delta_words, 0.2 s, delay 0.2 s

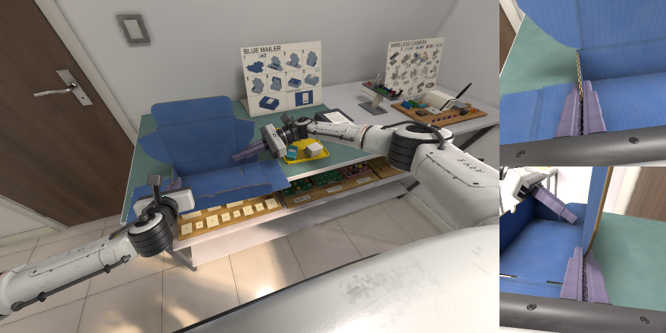R -50 420 418, -93 28 -26, -27 -2 96, 3. L -243 448 327, -23 50 83, 96 -1 27, 3. Base. Head -17 49. Camera 1325, 0 75 66, 100 0 0

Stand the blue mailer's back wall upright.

R right 1 down 6 near 1 tipaway 0 open 17 L down 1 away 2 ccw 1 close 3 B500500500 E500500
